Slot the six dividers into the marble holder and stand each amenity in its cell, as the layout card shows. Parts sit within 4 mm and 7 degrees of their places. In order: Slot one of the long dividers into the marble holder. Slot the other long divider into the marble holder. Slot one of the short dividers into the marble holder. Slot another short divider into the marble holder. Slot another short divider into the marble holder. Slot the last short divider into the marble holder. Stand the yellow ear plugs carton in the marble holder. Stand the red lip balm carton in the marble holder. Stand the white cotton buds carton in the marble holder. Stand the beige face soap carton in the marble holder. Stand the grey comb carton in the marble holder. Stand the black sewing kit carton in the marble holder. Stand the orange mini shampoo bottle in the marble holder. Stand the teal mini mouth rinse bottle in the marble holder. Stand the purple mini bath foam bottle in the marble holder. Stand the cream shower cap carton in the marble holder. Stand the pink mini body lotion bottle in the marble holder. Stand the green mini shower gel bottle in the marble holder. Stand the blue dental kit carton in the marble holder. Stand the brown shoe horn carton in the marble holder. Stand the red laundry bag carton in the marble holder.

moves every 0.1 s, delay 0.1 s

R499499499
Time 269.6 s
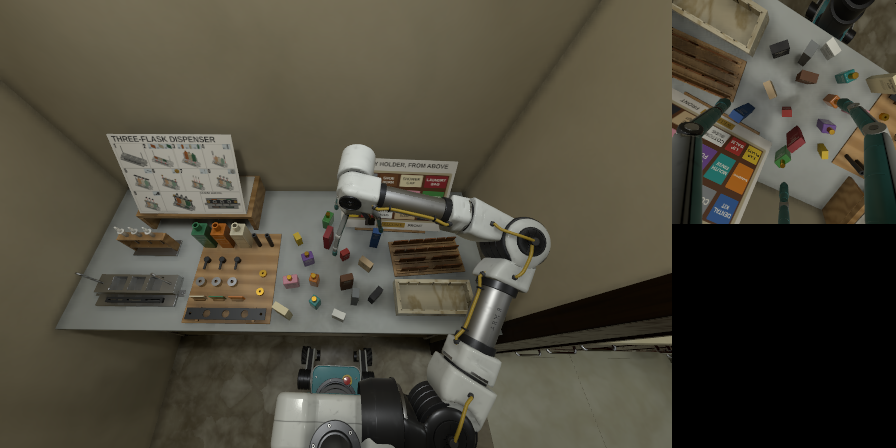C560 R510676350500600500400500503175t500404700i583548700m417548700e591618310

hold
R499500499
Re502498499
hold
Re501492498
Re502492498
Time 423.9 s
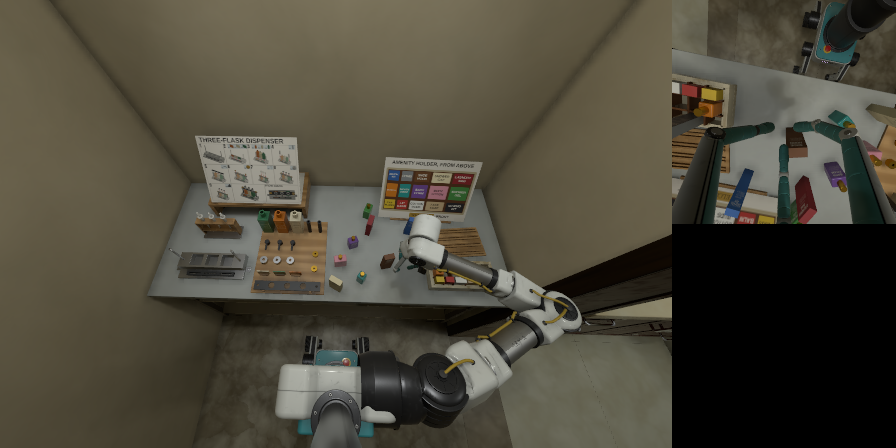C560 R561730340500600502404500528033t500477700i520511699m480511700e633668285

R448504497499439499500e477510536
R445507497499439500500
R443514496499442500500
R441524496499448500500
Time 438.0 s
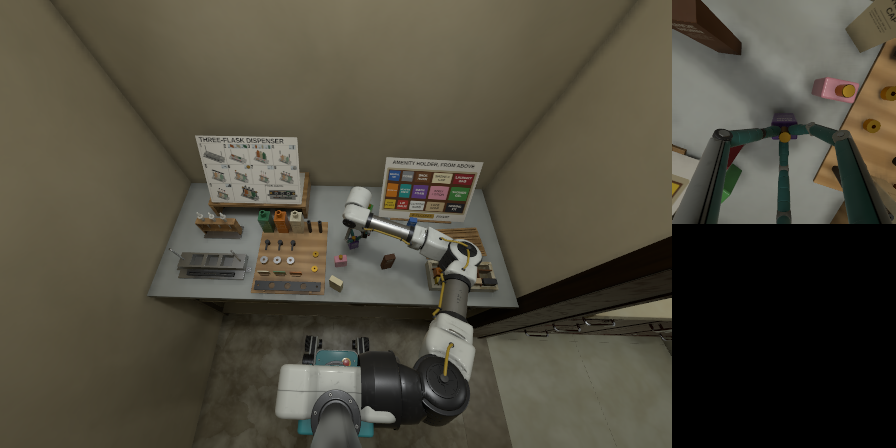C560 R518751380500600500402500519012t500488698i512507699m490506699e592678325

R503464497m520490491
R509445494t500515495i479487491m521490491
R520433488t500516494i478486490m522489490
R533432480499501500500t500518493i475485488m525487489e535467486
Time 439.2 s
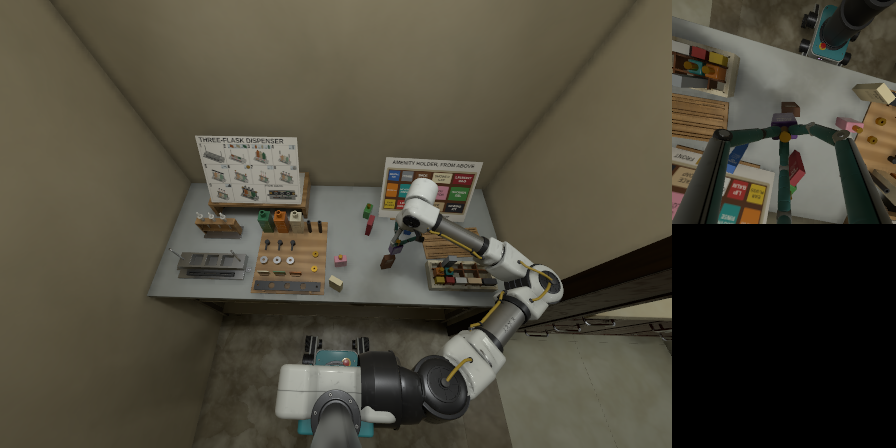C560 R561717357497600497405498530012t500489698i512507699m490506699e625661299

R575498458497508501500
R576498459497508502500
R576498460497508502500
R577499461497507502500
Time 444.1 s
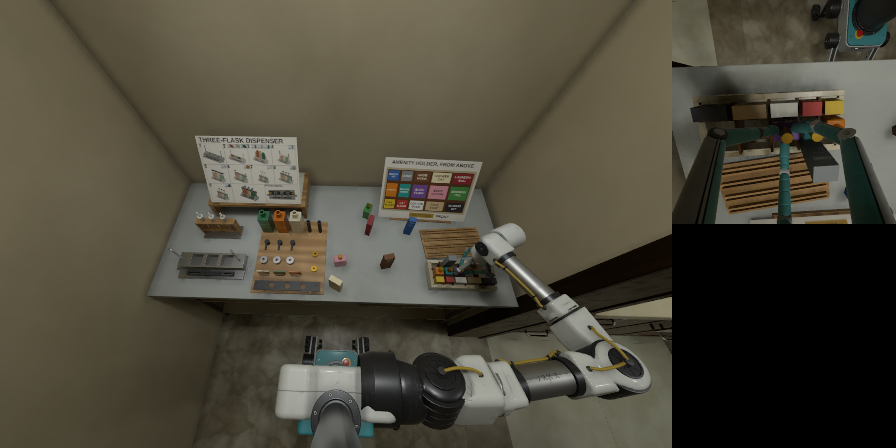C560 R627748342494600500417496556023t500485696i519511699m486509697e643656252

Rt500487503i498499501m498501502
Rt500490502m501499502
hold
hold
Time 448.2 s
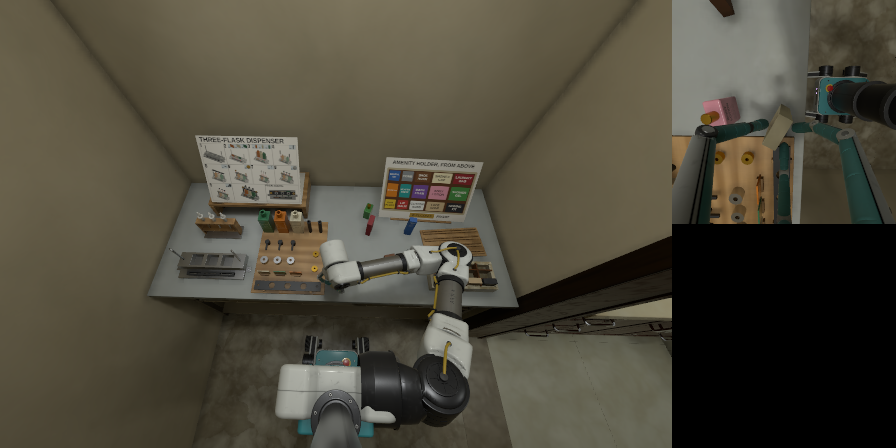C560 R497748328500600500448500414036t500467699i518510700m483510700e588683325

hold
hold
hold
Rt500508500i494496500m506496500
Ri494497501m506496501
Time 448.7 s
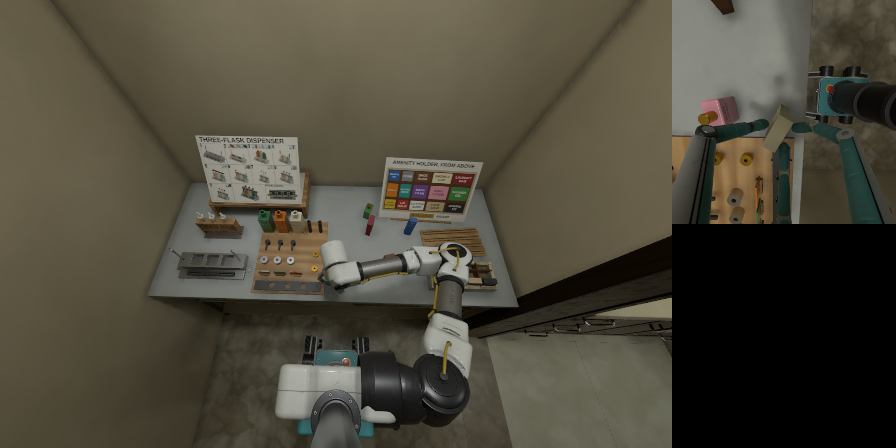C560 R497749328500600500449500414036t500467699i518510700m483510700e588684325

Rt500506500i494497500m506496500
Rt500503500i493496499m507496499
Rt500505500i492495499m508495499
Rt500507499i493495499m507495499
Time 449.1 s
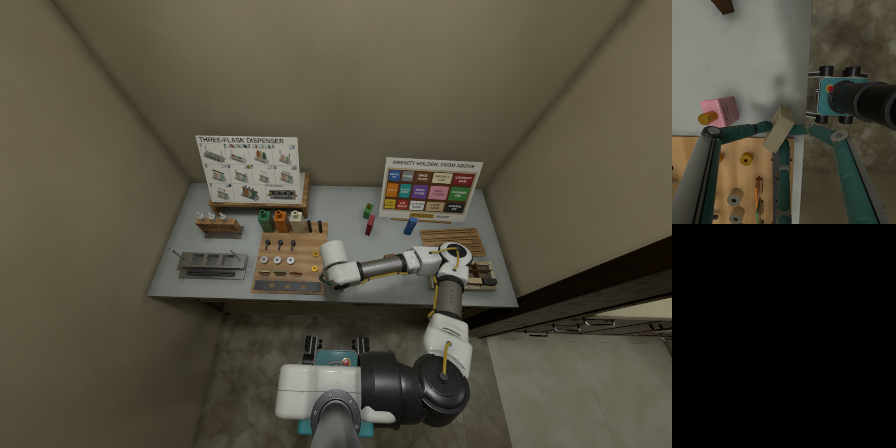C560 R497749328500600500449500414022t500473700i510507700m490507700e588684325

Rt500509499i494493499m507493499
Rt500511498i493491498m508491497
Rt500513497i493490497m508490496
Rt500512497i494489496m505490496
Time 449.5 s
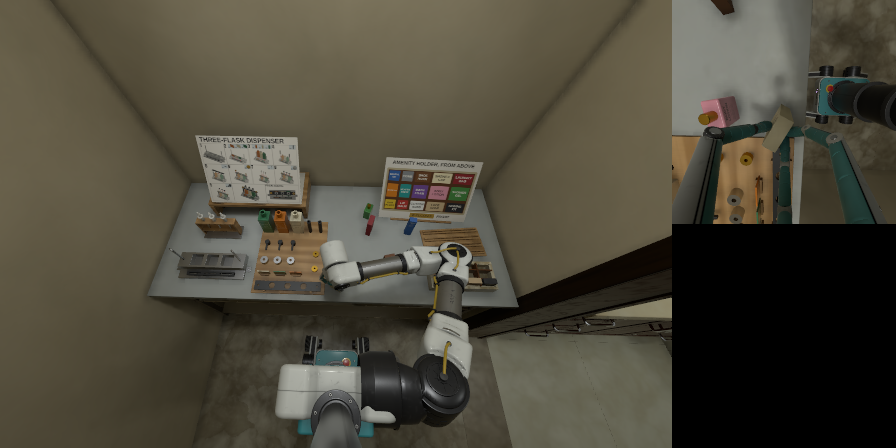C560 R497749328500600500449500414015t500473701i506505701m494505701e588683325

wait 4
R499500499
hold
hold
R499489499
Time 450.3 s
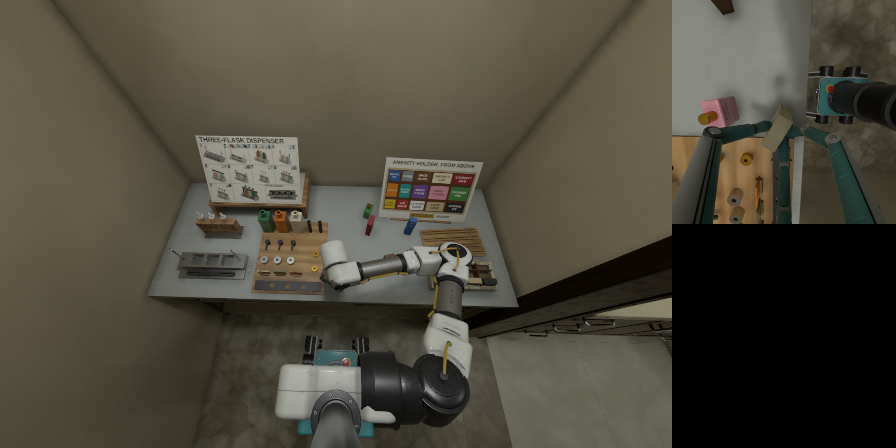C560 R497749328500600500449500414015t500473701i506504701m494504700e588684325

R500476499
R504455501
R510440501500501500500e513455507
R523430503500504500500e525440502
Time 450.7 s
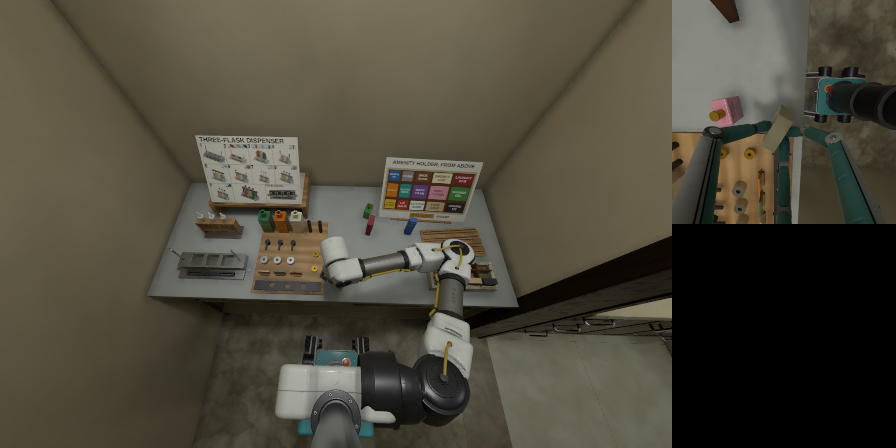C560 R498740328500600500449500414015t500473701i506504701m494504700e588680326

R536430505500509500500e537439492
R552439507500517500500
R564450510500526500500
R574465512500533500500
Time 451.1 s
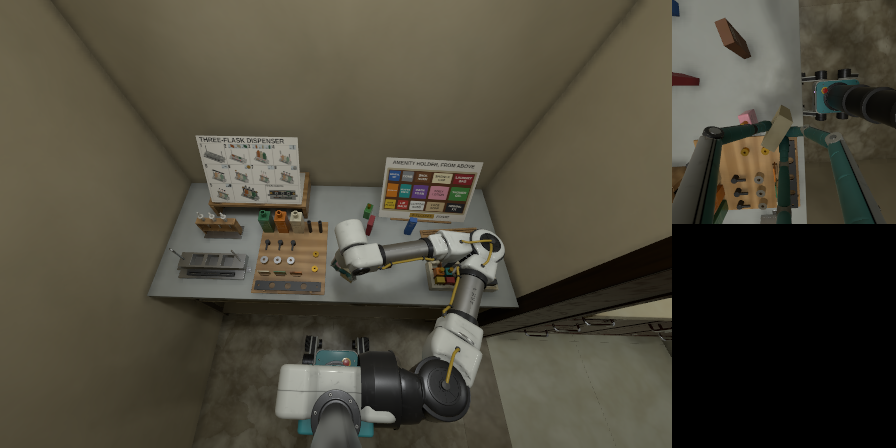C560 R511718330500600501439501421015t500473701i506504701m494504700e599662325

R579477512500538500500
R582488513500541499500
R582494513500544499500
R582497513501546499500
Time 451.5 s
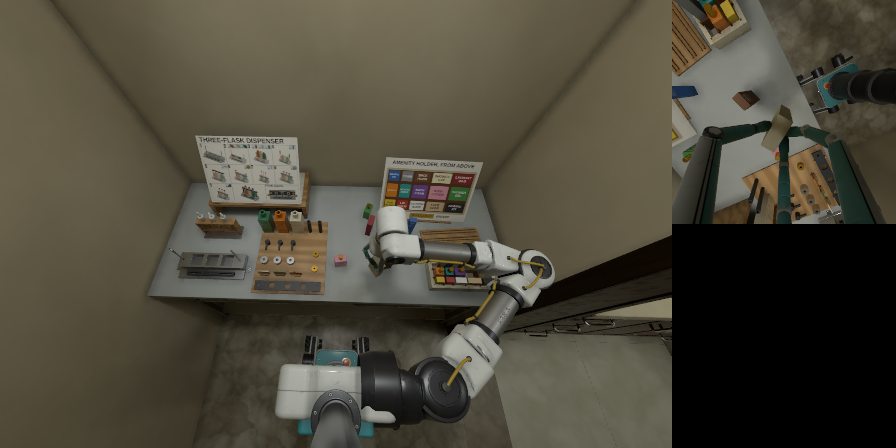C560 R537711335499600501411500455015t500473701i506504701m494504700e620656307

R582499513501548499500
R583499513501550498500
R583498513501551498500
R583498514501551498500
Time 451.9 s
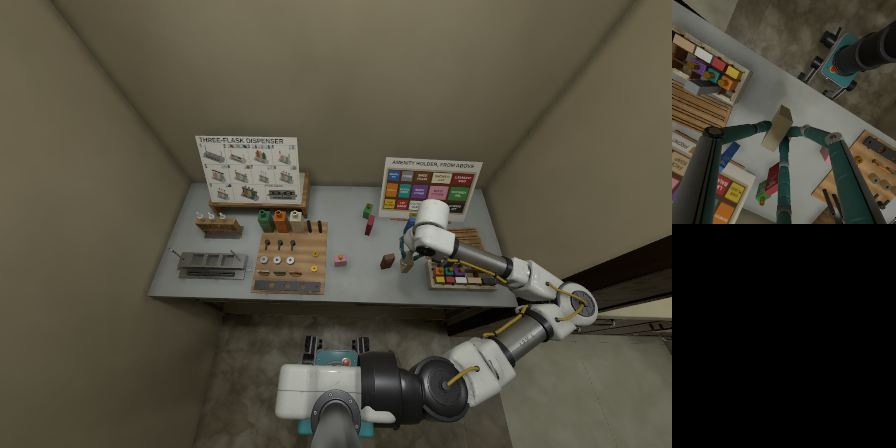C560 R565711340501600502400500509015t500473701i506504701m494504700e634655286

R583499513501551498500
R583499514501550498500
R583499514501549498500
R583499514501547498500
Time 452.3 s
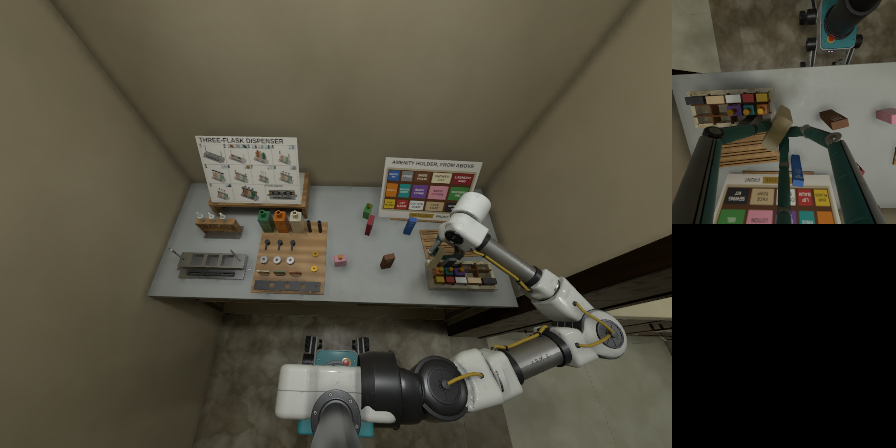C560 R592711345503600501422501563015t500473701i506504701m494504700e640654271

R583498514501546497500e506495480
R583498514500544497500
R581501513500541497500
R572515511500536498500
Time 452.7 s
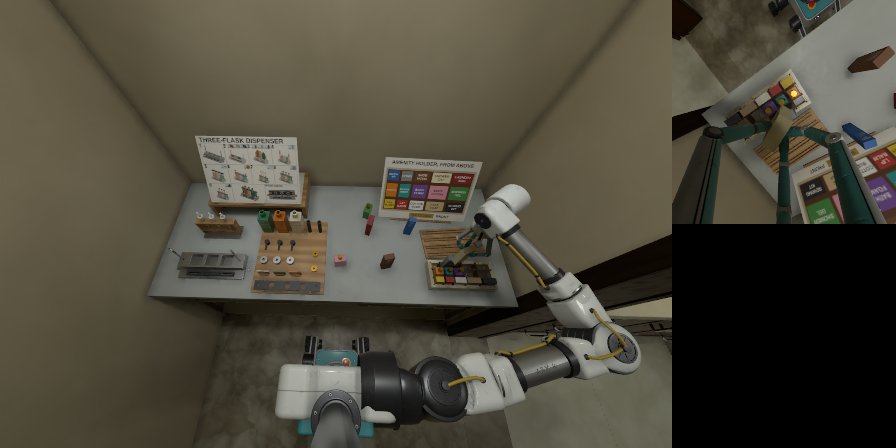C560 R621711350505600499464503593015t500473701i506504701m494504700e642652264

R558532509500531498500
R537548505501523498500
R518555503501515498500
R506547500501508498500
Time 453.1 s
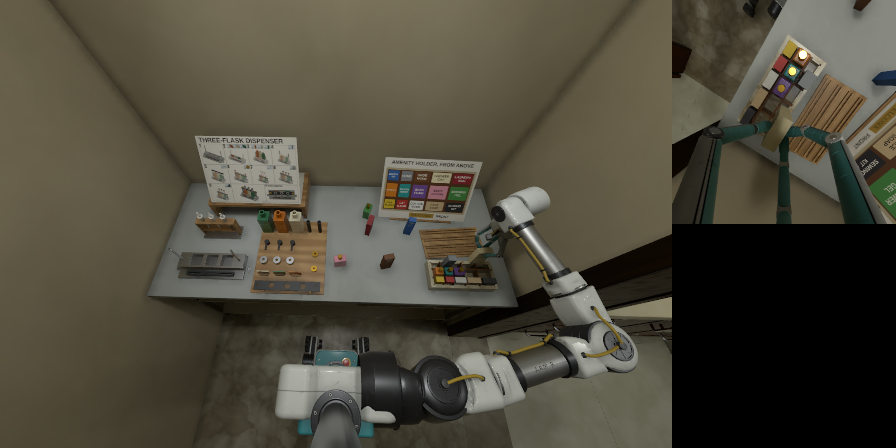C560 R639722353505600497498503600015t500473701i506504701m494504700e641654264

R500534499
R499518499
hold
hold
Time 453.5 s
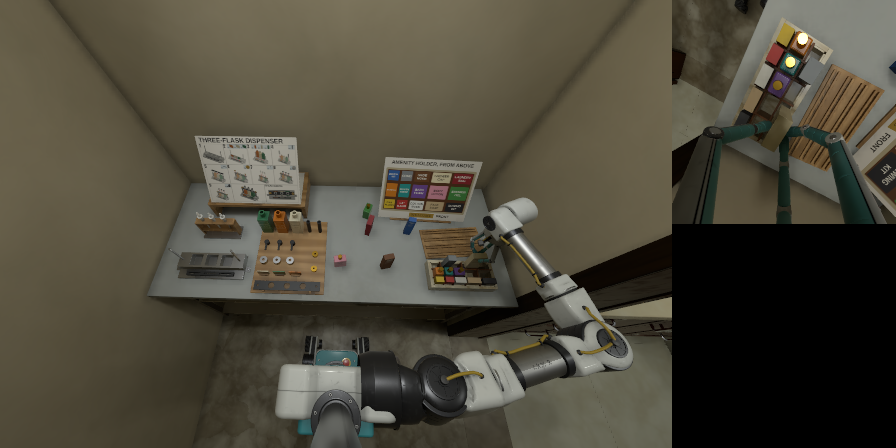C560 R640734353506600497503503600015t500473701i506504701m494504700e641656264

R498499499
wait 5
R498497499
hold
hold
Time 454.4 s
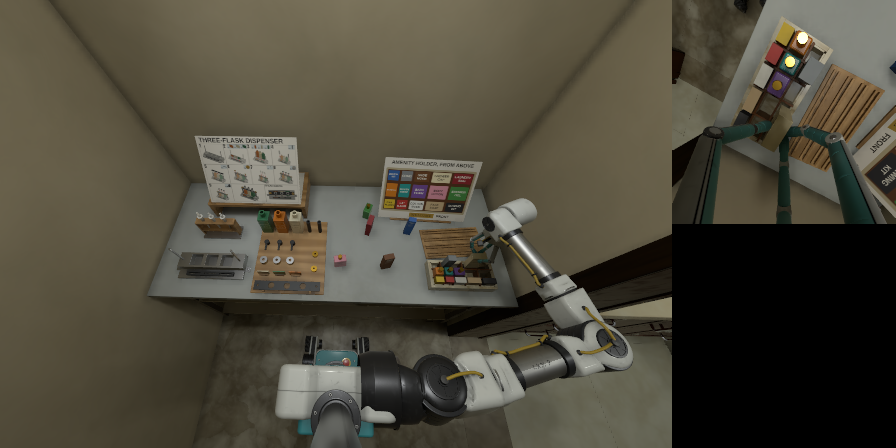C560 R640734354506600497503503600015t500473701i506504701m494504700e641656263

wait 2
R499499498501500501500
R499500498502500502500
hold
R499501498
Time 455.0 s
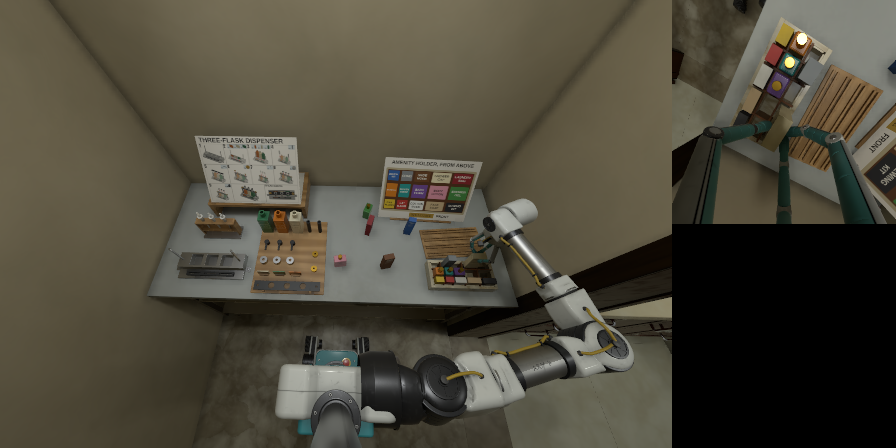C560 R640734353505600498503502600015t500473701i506504701m494504700e641656263

R498501499
R497502499
R496501499
R496501499
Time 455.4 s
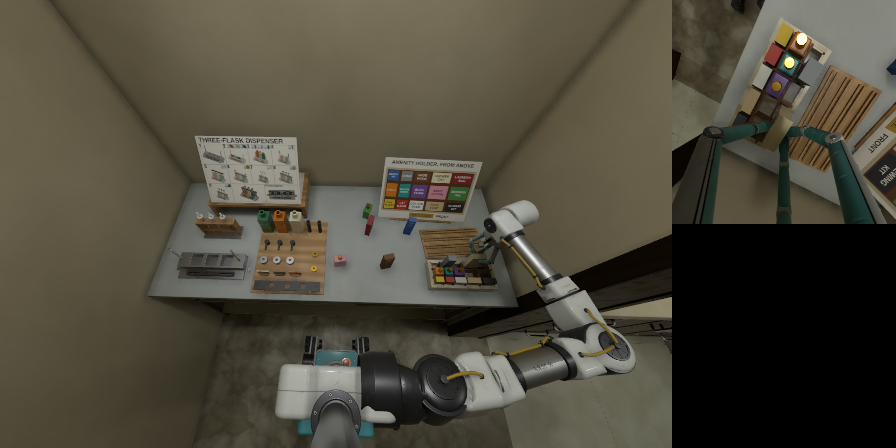C560 R640735353505600499503501600015t500473701i506504701m494504700e641656262

R497501498500499501500
R499502497
R502503496500500503500
R503504496500500503500
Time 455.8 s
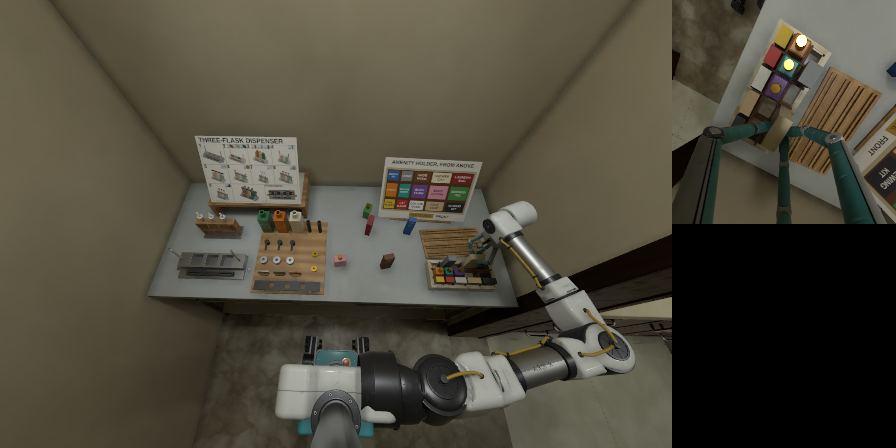C560 R639736353504600499502501600015t500473701i506504701m494504700e641656262

R504506497500500504500
R504508498500500503500
R503512499
R501515500500500502500
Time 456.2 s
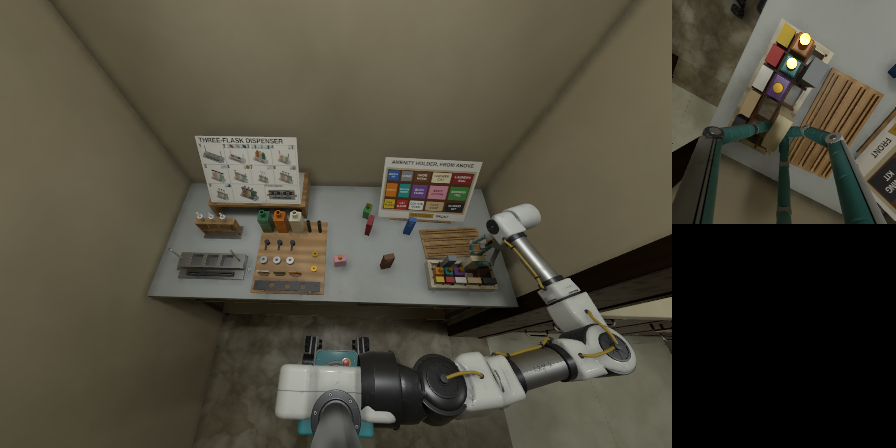C560 R640738353500600499502501600015t500473701i506504701m494504700e642657261

R499517500
R499515500
hold
R498504499
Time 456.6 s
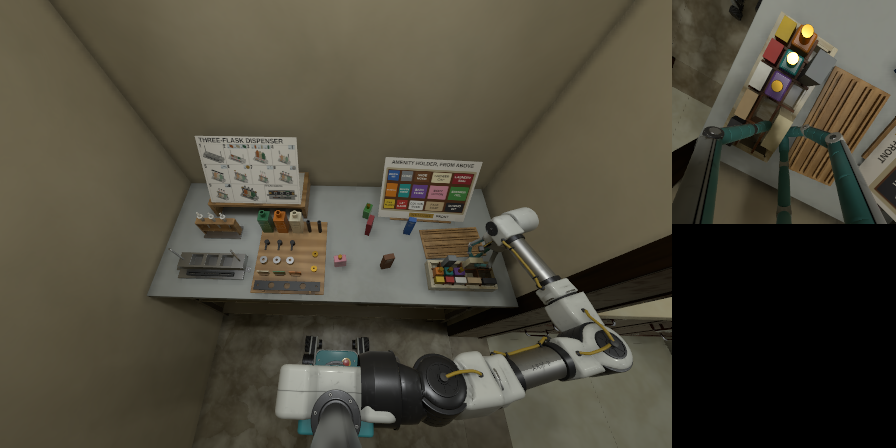C560 R641744353498600498502502600015t500473701i506504701m494504700e641658262

hold
hold
hold
Rt500492500i505503499m495503499
hold
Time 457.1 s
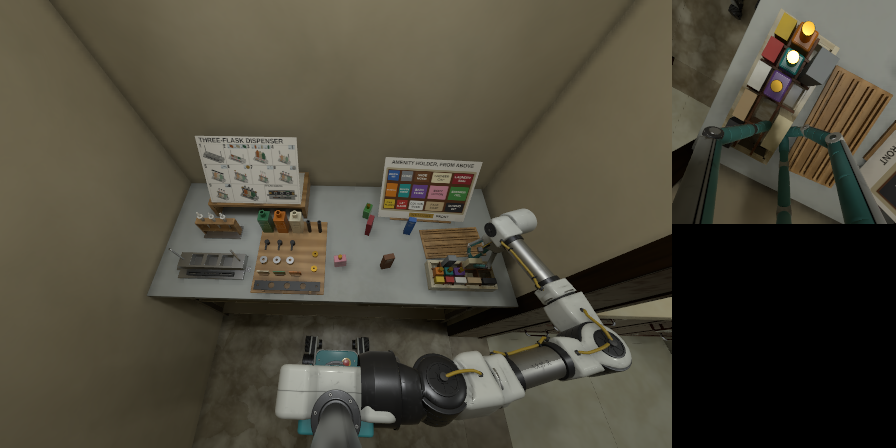C560 R641745353498600498502502600015t500472701i506503700m494503700e641658262

Rt500492500i505503499m495503499
Rt500495499i507504500m493504500
R499498499t500500499i507504500m493504500
Rt500503500i505503501m495503501
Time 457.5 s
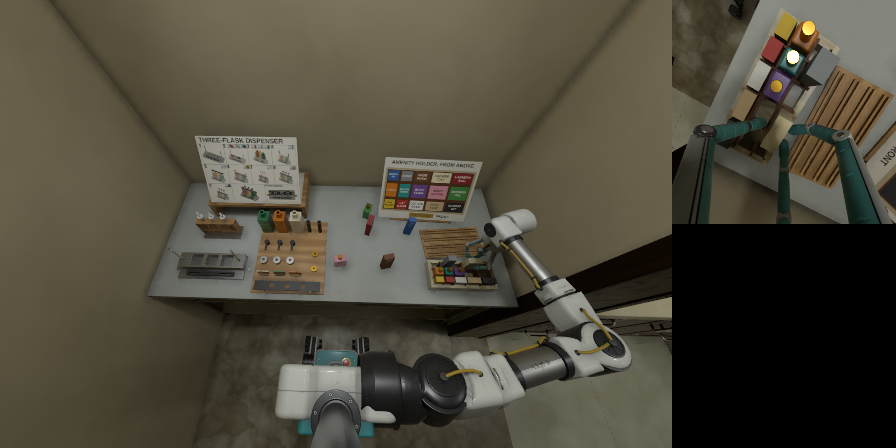C560 R641745353498600498502502600034t500463700i514508699m486508699e641658262

Rt500503500
Rt500502500i501500500
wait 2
R499485499t500506500i503502500m497502500
R498470499
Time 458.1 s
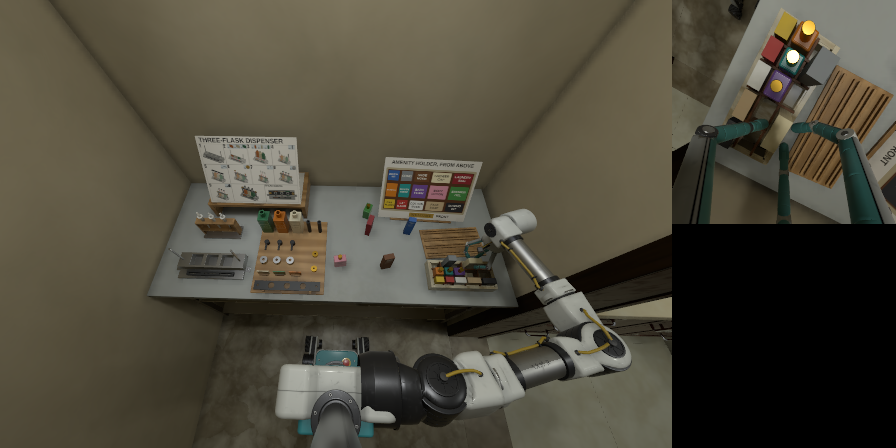C560 R641745353498600498502502600036t500466700i517510699m482510700e641658262

R492451499501500500500t500506500
R481443499t500501499i500500499m501500499
R461450500502499500500t500505499i494496498m507496498
R441465500502498500500t500503500i501500500m499500500
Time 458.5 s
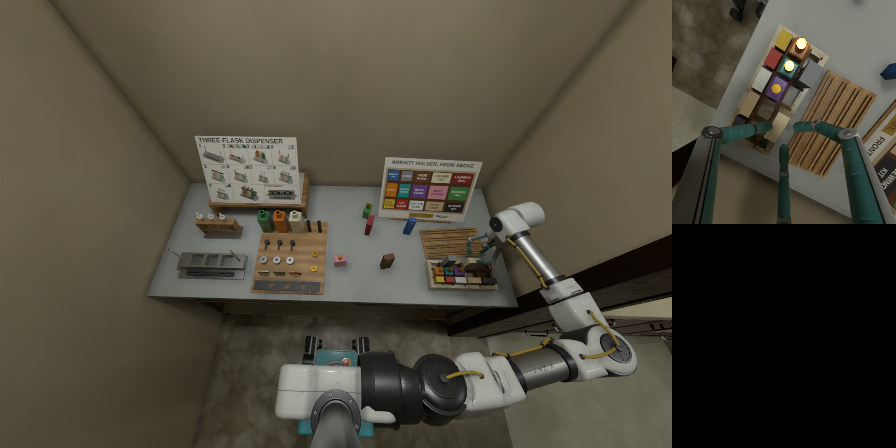C560 R638733353498600499502501600036t500473699i520511699m480512700e641656261

R425481500503498500500t500502500i498499500m502499500
R418491501504498500500i503502501m496502500
R414496501504497500500m498501500e497501516
R413499500505497501500
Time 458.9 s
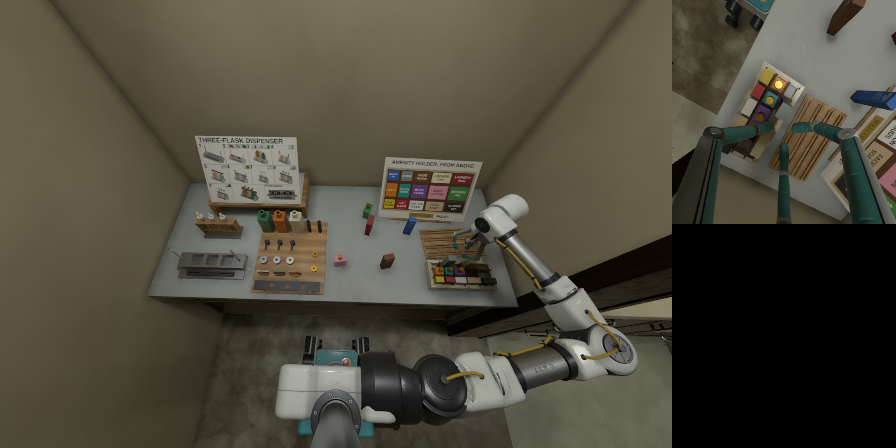C560 R617724354499600503500497600031t500476699i518510699m482510699e641655263

R413499500505497501500
R413499500505497501500
R413499500505497501500
R413499500505497501500
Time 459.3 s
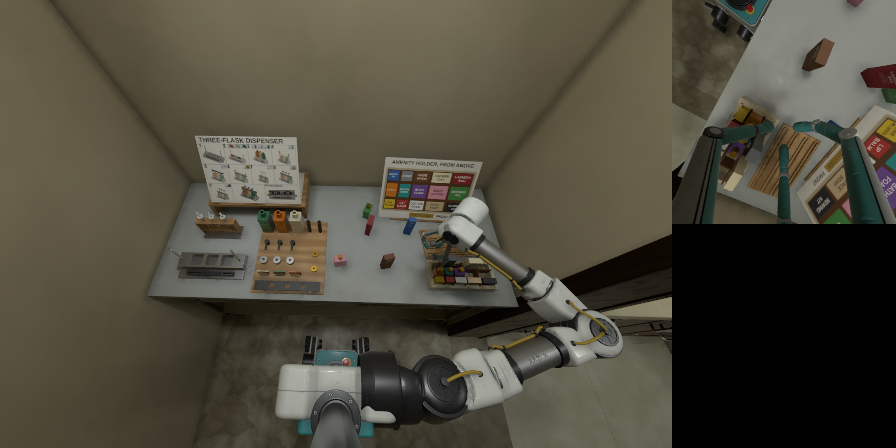C560 R589724355498600509496491600033t500476699i520511699m480511699e639657272

R413499500506496500500
R413499500506496500500e475511550
R413499500505497500500e469511554
R413499501505497501500
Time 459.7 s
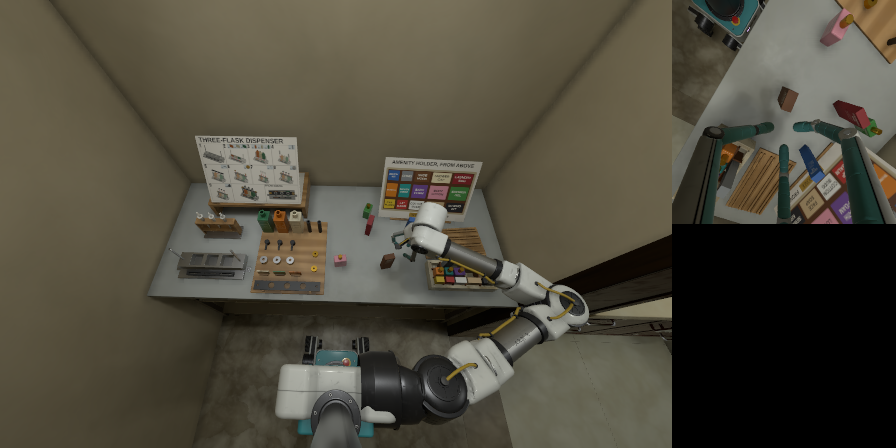C560 R560724355498599515492485599033t500476699i520511699m480511699e632661288

R413501501505497501500
R414505500505497500500
R415512500505497500500
R418520500504498500500e442521546
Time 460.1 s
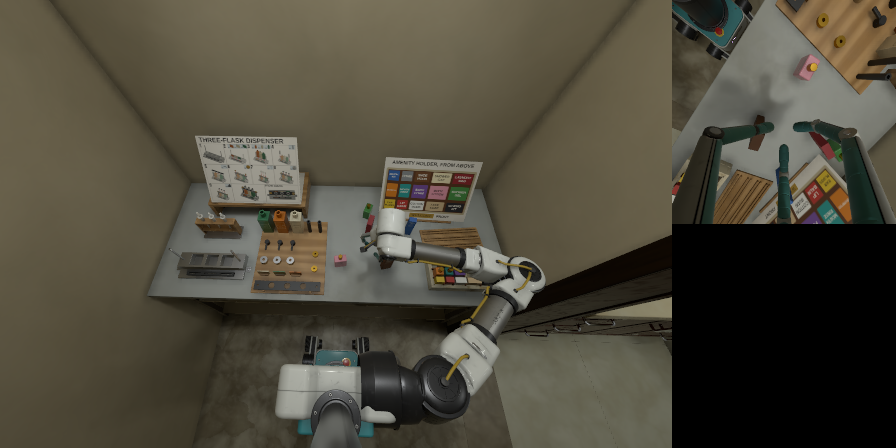C560 R532725356498598520489480597033t500476699i520511699m480511699e617666308

R428534500503498500500e447526535
R441544500e456529523
R462545499502499501500e472529509
R480538499e487523500
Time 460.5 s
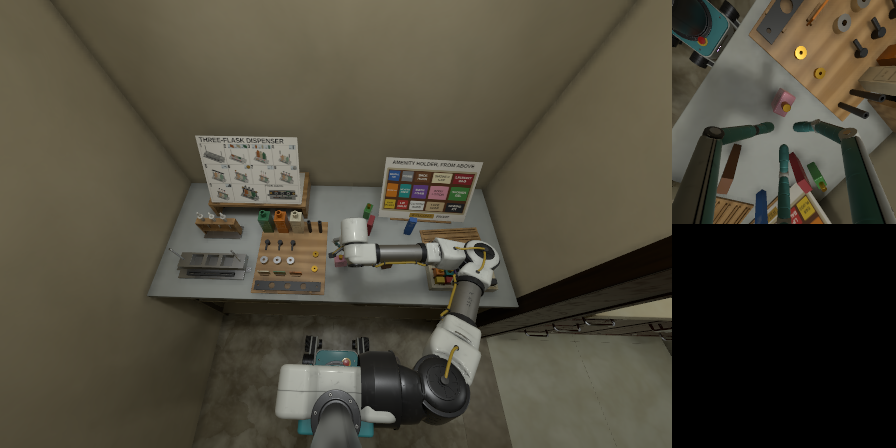C560 R508735357498597523487477596034t500476699i520511699m480511699e598674322

R493524498
R497511498
R499503499
hold
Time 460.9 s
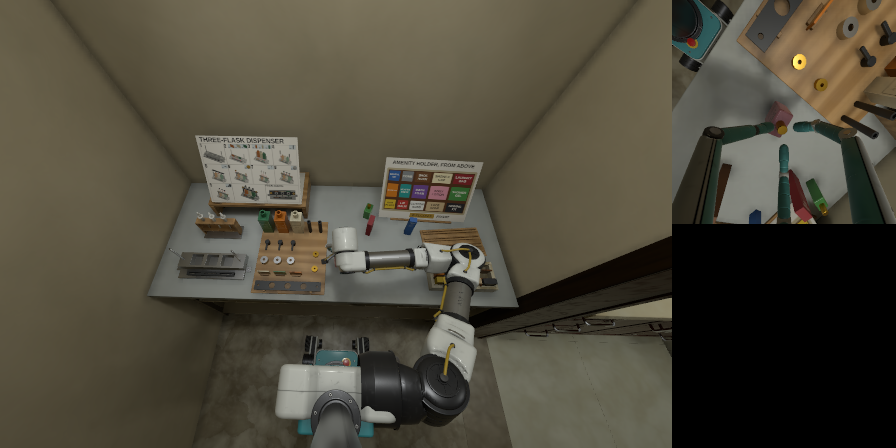C560 R503745357497597524487476596034t500476699i520511699m480511699e595680322

hold
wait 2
R499507500t500504500i496498500m504498500
R499515501500501500500
R500518500t500504500i496498500
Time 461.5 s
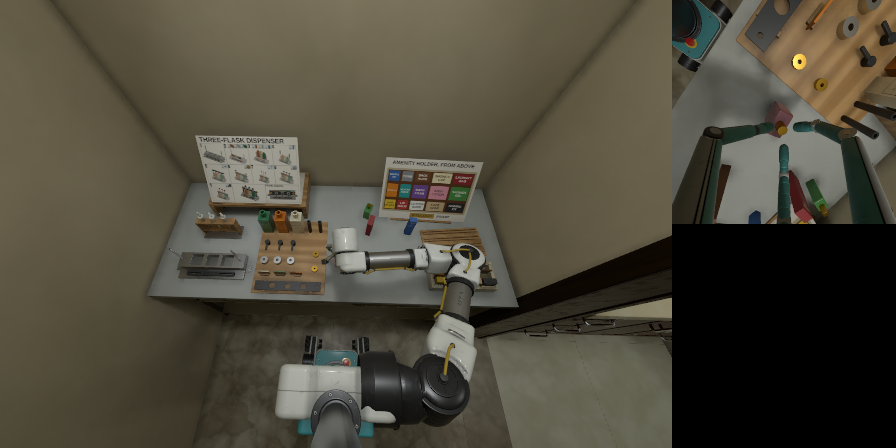C560 R503745357497597524487475596031t500477699i519511699m481511699e595681322

R499514500t500504500i496498500m503498500
R499507499i496498500m503498500
R499503499t500504500i496498500m503498500
Rt500504500i496498500m503498500
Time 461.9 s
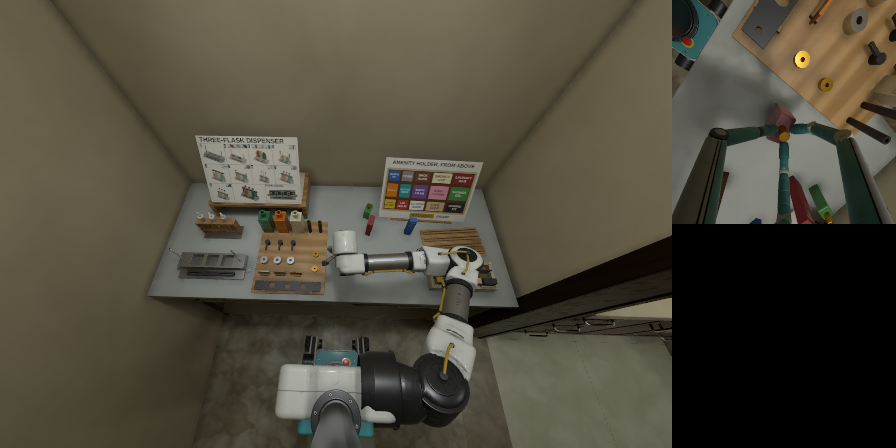C560 R503750357497597524488476596020t500483699i513508699m486508699e595683321

Ri496498500m503498500
Rt500501500i499499500m501499500
Rt500507497i490493495m510494496
Rt500515494i480488490m520489491
Rt500520492i475485487m525486488
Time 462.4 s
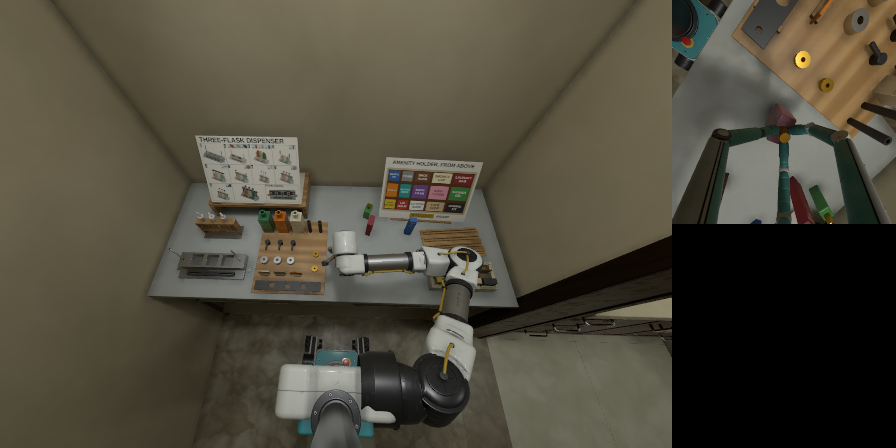C560 R503751357497597524488475596015t500486699i511507699m488507699e595684321

Rt500519493i476486489
Rt500518494m524485489
hold
hold
R499488499
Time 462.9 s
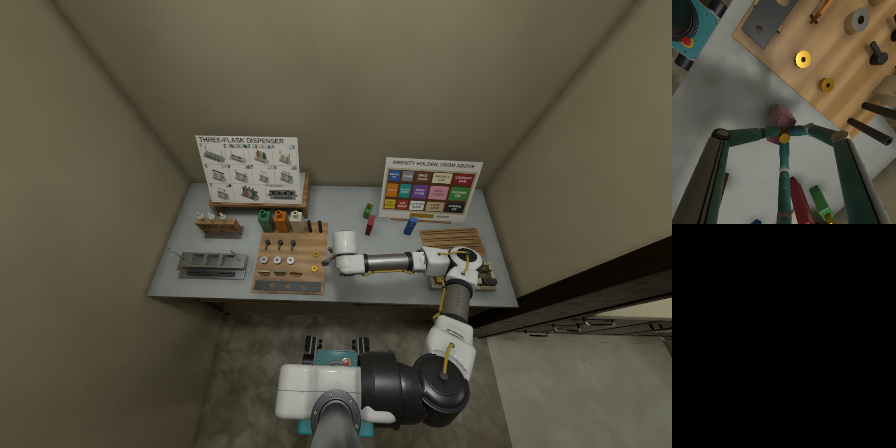C560 R503751357497597524488476596012t500487698i510506699m489507699e595684321

R500474499
R504454499
R511438497e514466503
R524429496e524459497
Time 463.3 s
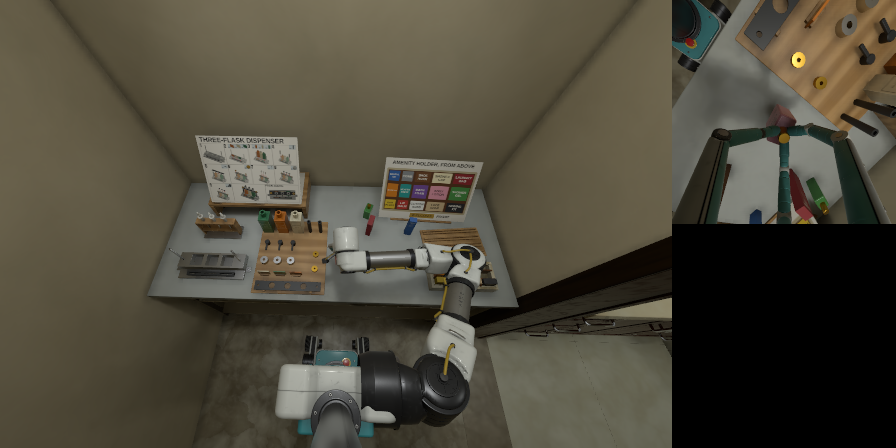C560 R504742357497597524488475596012t500487698i509506699m489507699e595681322

R537429494e535457488
R553439491500501500500
R565451489501502500500
R575465488501503500500
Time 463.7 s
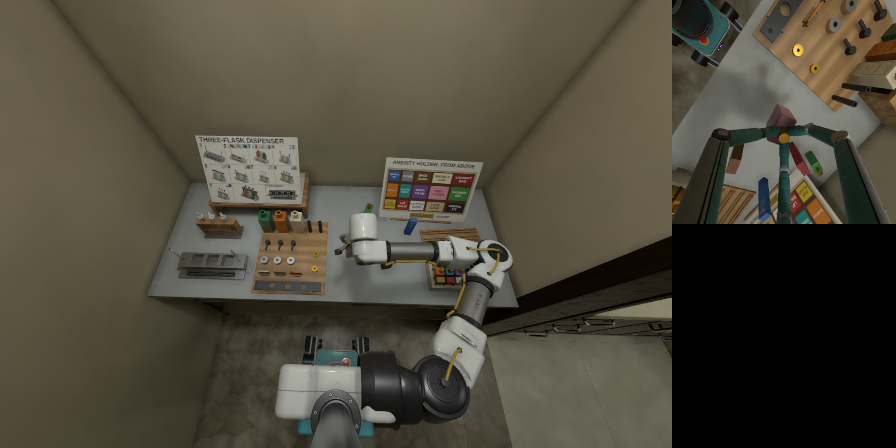C560 R518720356496597525488475596012t500487698i509506699m489507699e606667319

R580477488501503500500m523484488
R583488488501503500500
R584494488501503501500
R584497487501503501500
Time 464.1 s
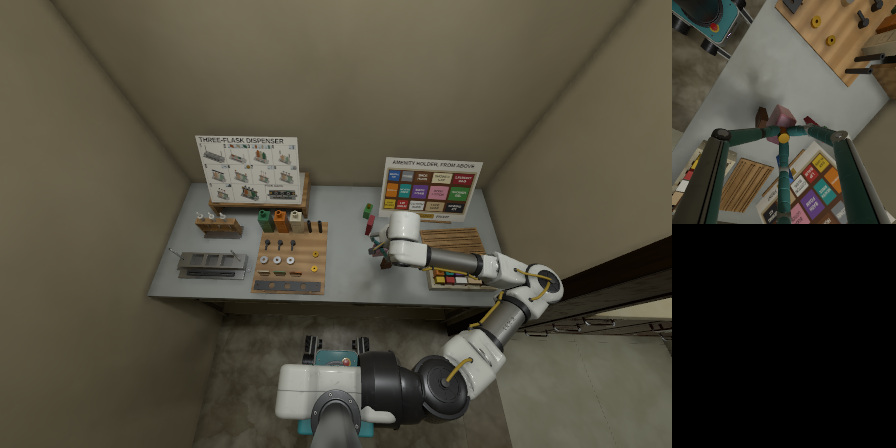C560 R544713352496596527492473596012t500487698i509506698m489506698e626661299

R584498487501504500500
R584498487501504500500
R584498488501504500500
R584498488502504500500
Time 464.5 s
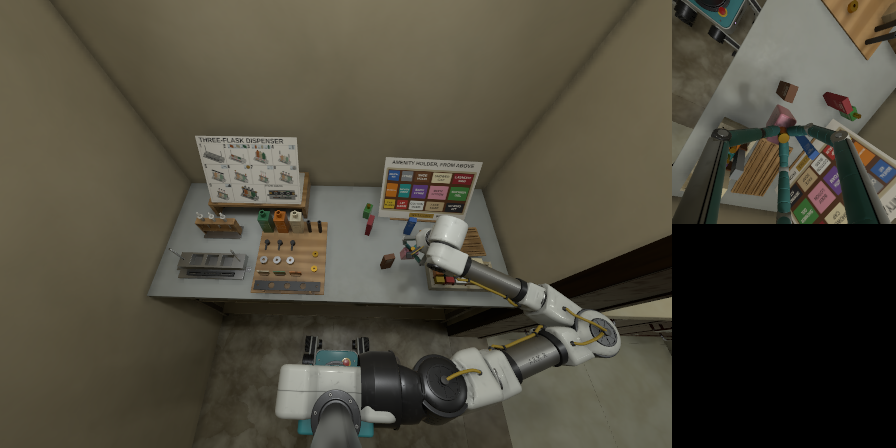C560 R572713349496596528496472596012t500487698i509506698m489506698e640657271

R584498487502504500500
R584498487502503500500
R584498487502503501500
R585498488502503501500
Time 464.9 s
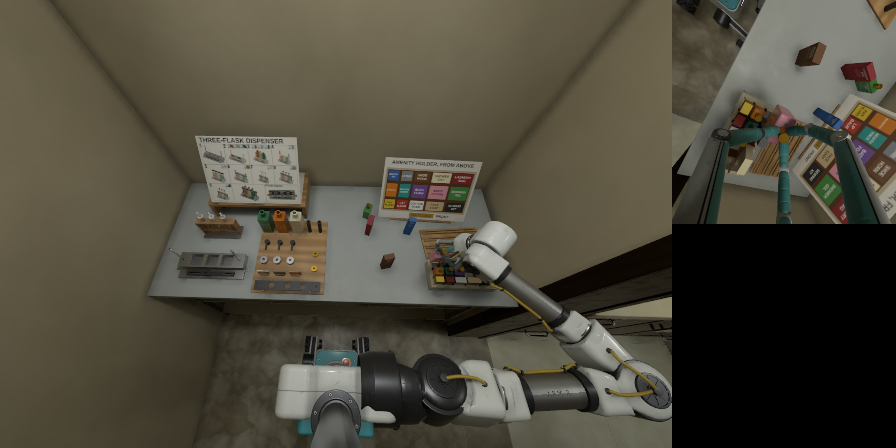C560 R600713346496595530500470595012t500487698i509506698m489506698e644650245

R585498488502503500500e495488455
R581499488501503500500
R574502489501503500500
R556515491501503500500i478486490
